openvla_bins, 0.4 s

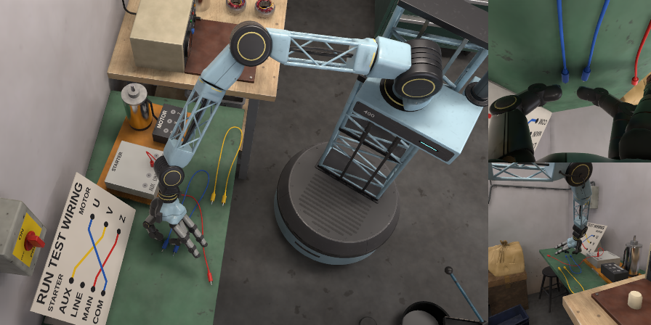R -263 265 1694, -11 86 50, 94 25 -24, 23, tips 0 -24 157, 30 124 157, 0 22 160, -30 124 157. Base. Camera 1690, 6 -44 -90

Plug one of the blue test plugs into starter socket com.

126 130 132 128 127 126 38 128 128 128 128 128 128 128 128 128 128 128 128 128 128 128
